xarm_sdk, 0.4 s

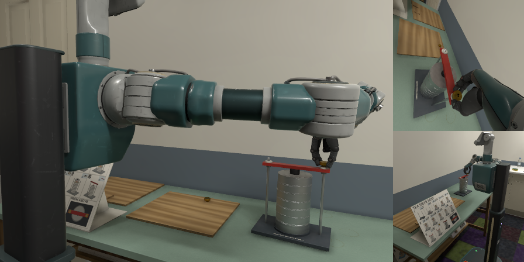R 539 -448 247, 1 0 -100, 57 82 1, 18, tips 15 29 124, 24 61 125, 6 63 125, -10 40 62, -21 40 55. Base. Camera -368 -553 416, 84 53 -10, 53 -85 2
arm.set_servo_cartesian([538.8, -447.8, 247.3, 179.5, 0.4, 145.0])
arm.set_gripper_position(162)
arm.move_thumb(14.9, 28.8, 123.8)
arm.move_index(23.7, 61.2, 125.2)
arm.move_middle(5.8, 63.0, 125.1)
arm.move_ring(-10.0, 40.1, 61.7)
arm.move_little(-20.8, 39.9, 55.4)
base.move(0.0, 0.0, 0.0)

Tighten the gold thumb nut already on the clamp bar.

arm.set_servo_cartesian([540.5, -447.7, 248.8, 179.0, -0.4, 100.5])
arm.set_gripper_position(31)
arm.move_thumb(15.6, 37.2, 122.0)
arm.move_index(22.8, 57.0, 124.3)
arm.move_middle(5.8, 58.0, 123.1)
arm.move_ring(-9.9, 41.0, 57.8)
arm.move_little(-21.2, 40.8, 52.0)
base.move(0.1, 0.2, 0.0)
